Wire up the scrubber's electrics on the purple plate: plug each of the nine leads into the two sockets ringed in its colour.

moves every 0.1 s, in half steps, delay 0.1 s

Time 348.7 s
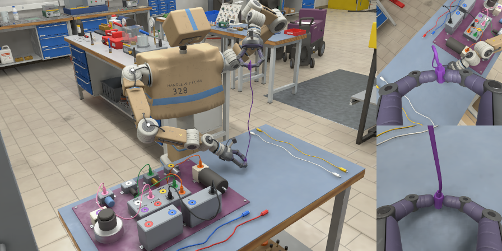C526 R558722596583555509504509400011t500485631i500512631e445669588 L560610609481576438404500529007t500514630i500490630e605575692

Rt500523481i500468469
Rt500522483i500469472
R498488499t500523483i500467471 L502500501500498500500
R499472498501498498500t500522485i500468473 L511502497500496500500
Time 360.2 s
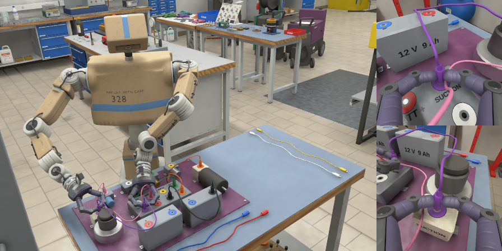C526 R405709505575535445442497419006t500487630i500510630e324663590 L446711509508541409400501492007t500513630i500490631e484642587

hold
hold
R501502504 L503504503
R501504504 L503506503
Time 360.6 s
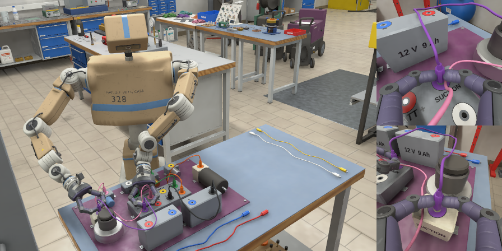C526 R405709505575535445442497419006t500487630i500510630e324663590 L446711509508541409400501492007t500513630i500490631e484642587

R501508502 L503510503
R501512502 L503512503
R501514504 L503514503
R501516504e507500496 L501518502
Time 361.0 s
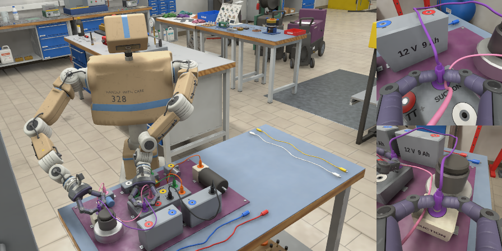C526 R405709505576535444442497419006t500487630i500510630e325664590 L446712509508541409400501492007t500513630i500490631e483643587

R501518504 L501520502e500520506
R501516504t500524481i500466469 L503516503e503520505
R501516504 L503516505e505516504
Le499510502
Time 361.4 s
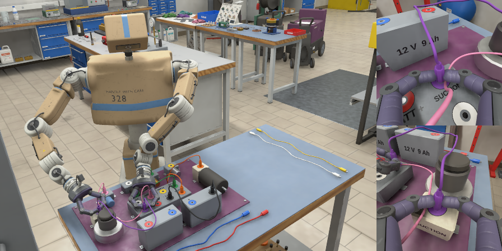C526 R405710505576534444442496419006t500487629i500510630e326663590 L446714509508541409400501491007t500513630i500490631e484645587

hold
hold
R501512504t500519487i500472479 L503506505
R501508502499500502500t500507496i500488494 L503504505t500482487i500527478
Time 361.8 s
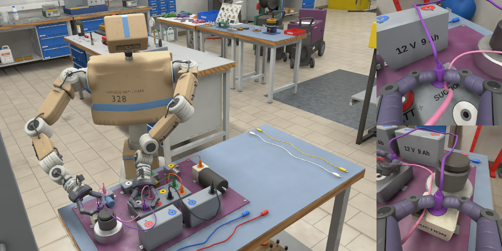C526 R405710505576534444442497419006t500487629i500510630e326664590 L446714509508541409400501492007t500513630i500490631e484645587

R501504502500500500500t500499500i500500501 L503502503t500496495i500508493
R501500502t500497500i500503500 L503500505t500507500i500491499
R501494504501500502500t500495500i500505500 L501490511506500500500t500509501i500488500
R498486508502500507500t500491500i500511500 L500474523516500503500t500509501i500487501
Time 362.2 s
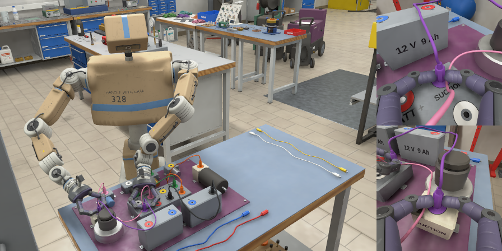C526 R404711505576534444442497419011t500485629i500512630e325664590 L446715509508542410400501492012t500516629i500487629e484645587

R490472512507498512500t500491500i500511500 L499446539530500503500t500507501
R485466516510498515500t500497500i500507500 L497428553543500504500t500501500i500498501
R480460517513496518500i500502500 L495412559551500504500i500501500
R480462519515496519500 L497412562555502506500i500502500e500434492
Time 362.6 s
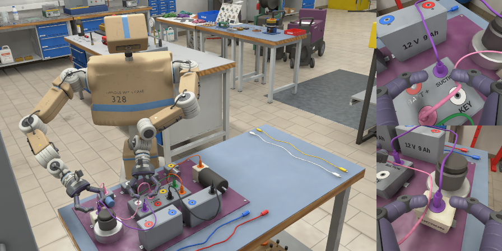C526 R402707507573544447443496418028t500477630i500522630e321659589 L446704517506561421400500492030t500523630i500477631e491639585

R480462517515496521500 L499412560554500508500e490406493
R478460517515496521500e498468487 L504410557551494511500t500499500e490394497
R480460517515496521500e500444479 L522412540538476526500e520402504
R482462518515496521500 L543414517521458542500e556420508
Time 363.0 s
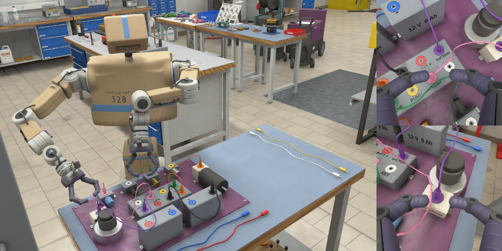C526 R397699511567558454445497416027t500478630i500521630e317651587 L445688529502585447401496490027t500522630i500479631e492623584

R481462515515496521500 L562418502513446548500e575428516
R482462518515496521500 L568420495509442546500e576430524
R480462517515496521500 L573422492508442544500e573436530
R480460517515496521500 L578424491508442544500e573440536
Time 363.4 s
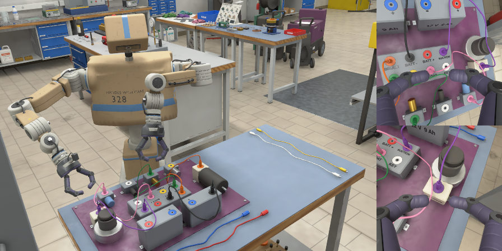C526 R393693514558571462448497415027t500478630i500521630e317639584 L457672529492588452417468454026t500522630i500479631e506607587

R480460517517496522500 L584430491508440544500e574456538
R480462517513496518500 L590436493506440543500e574468540
R478464519505490510500 L593448494506442543500e576490539
R472468523498484501500 L598460493505444541500e574504538
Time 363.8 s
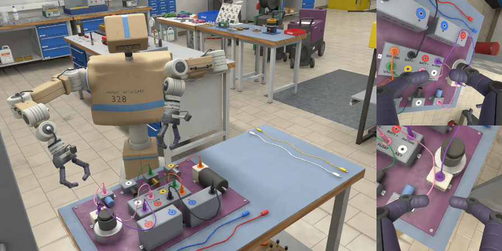C526 R388686517550582470451498413027t500478630i500521630e320629581 L474658527485586451456450425026t500522630i500479631e522597596

R468476532493480496500 L604474493503442538500
R465486540490478493500 L608484494504442537500
R462492545492480493500 L614500496504440535500
R459492548496484493500 L614508496503442532500
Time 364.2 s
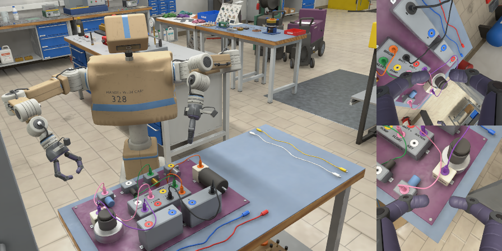C526 R381682523556579473463494407027t500478630i500521630e312627585 L495654525482583447504447415026t500522630i500479631e537599604

R461492549502490494500 L606516500502444528500
R462490543504494495500 L593516502503450526500
R471492533504496495500 L568512503503462520500
R481496523503496497500 L545506503502474513500
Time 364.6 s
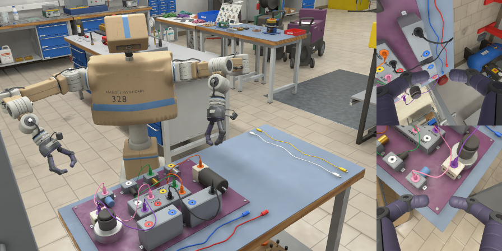C526 R373680532560576477469496405027t500478630i500521630e303628594 L516657525486581443546454424026t500522630i500479631e548606612

L520500504
R497496503 L505498504500496500500
R499496502
hold
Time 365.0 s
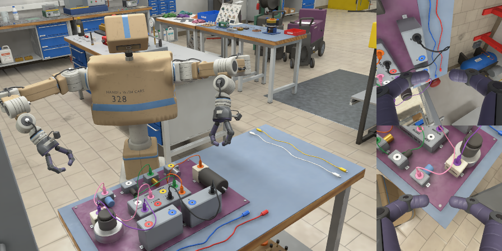C526 R372680534561576479470497405027t500478630i500521630e300628596 L520658525488581442553456427026t500522630i500479631e550608614

L499498502500500500500
hold
hold
R499500502
hold
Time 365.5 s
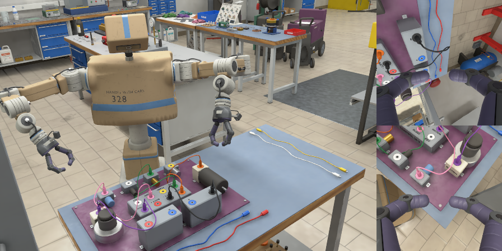C526 R372680534561576479470497405027t500478630i500521630e300628596 L520658525488581443553456427026t500522630i500479631e550608613

hold
hold
B499501499
B495505497
B490512493
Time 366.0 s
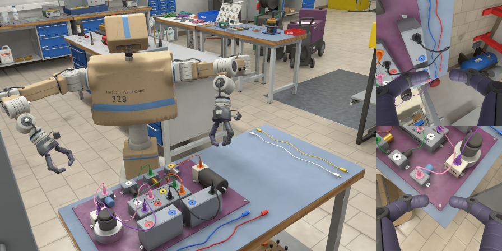C526 R372680534561576479470497405027t500478630i500521630e300629596 L520658524488581443553456427026t500522630i500479631e550608613

L502496507 B485519489
B481525486
B476530483
B471536479
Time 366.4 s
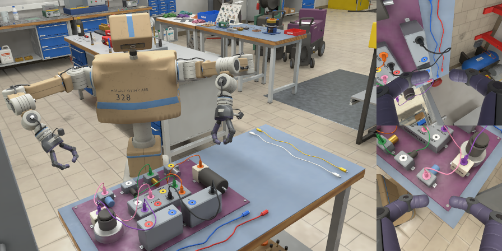C526 R375680542561576477468497405027t500478630i500521630e305629606 L522657528487581443551456426026t500522630i500479631e555608616

B467541476
B464544475
B461548473
B460550471
